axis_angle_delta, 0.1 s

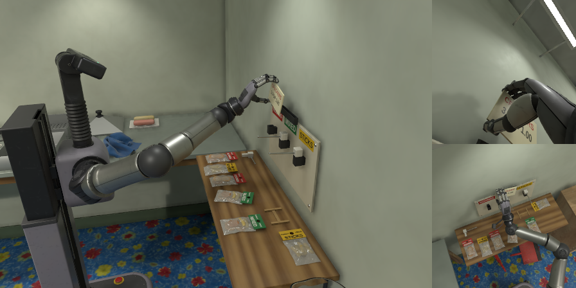R 679 -142 376, 100 -3 -9, 8 -18 98, 64, tips 13 1 104, 18 78 105, 3 78 105, -10 78 102. Base. Camera 215 -1166 688, 23 88 -41, 96 -26 -2

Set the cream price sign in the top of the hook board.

position: 3.3 -0.6 1.0; rotation: -0.15 -0.98 0.16 6.1; gripper: 5.0; thumb: -0.1 1.2 0.0; index: 0.0 -0.6 0.1; middle: 0.0 -0.2 0.0; ring: 0.0 -0.3 0.0
base: 0.0 0.0 0.0
